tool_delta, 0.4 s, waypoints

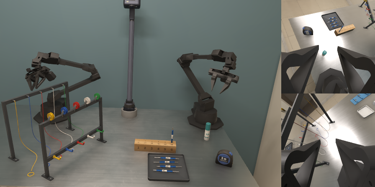R -542 427 1205, 8 65 -75, -85 44 29, 33. L 393 399 1157, -44 75 -50, -84 -14 52, 40. Camera 671, 1 34 94, 100 -3 0

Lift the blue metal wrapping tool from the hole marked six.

R569417480534520476500 L513505539480498520501
